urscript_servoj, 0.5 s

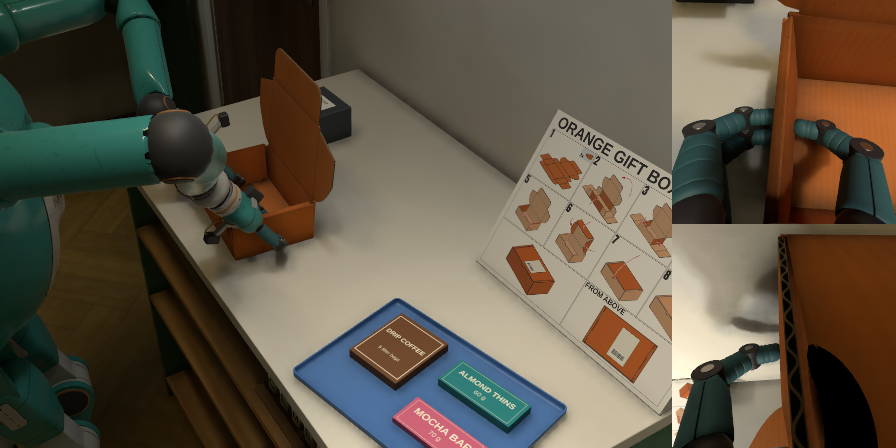R joints 105 49 -117 116 35 -50 19, 510 -104 20, 59 13 -79, -19 98 2, 4, tips 0 -11 128, 12 11 128, -12 10 131. L joints 93 48 -100 119 -140 76 25, 486 120 21, 61 9 -79, 15 -99 1, 15, tips 0 18 130, 12 -14 129, -12 -15 129. Torso joints 478. Base. Camera 239 -1287 947, 25 76 -60, 95 -32 -1
servoj([1.8269, 0.8581, -2.0337, 2.0248, 0.6157, -0.8721, 0.3324]) # right
rq_move(246) # right
set_thumb([0.000, -0.011, 0.128]) # right
set_index([0.012, 0.011, 0.128]) # right
set_middle([-0.012, 0.010, 0.131]) # right
servoj([1.6166, 0.8315, -1.7459, 2.0808, -2.4508, 1.3351, 0.4435]) # left
rq_move(225) # left
set_thumb([0.000, 0.018, 0.130]) # left
set_index([0.012, -0.014, 0.129]) # left
set_middle([-0.012, -0.015, 0.129]) # left
set_torso([0.478])
set_base([0.000, 0.000, 0.0000])

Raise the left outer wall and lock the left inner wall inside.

servoj([1.8206, 0.8582, -2.0375, 2.0217, 0.6094, -0.8631, 0.3282]) # right
rq_move(255) # right
set_thumb([0.000, 0.003, 0.121]) # right
set_index([0.012, -0.002, 0.120]) # right
set_middle([-0.012, -0.010, 0.115]) # right
servoj([1.6123, 0.8402, -1.7483, 2.0847, -2.4594, 1.3319, 0.4431]) # left
rq_move(255) # left
set_thumb([0.000, 0.001, 0.119]) # left
set_index([0.012, -0.003, 0.125]) # left
set_middle([-0.012, -0.003, 0.125]) # left
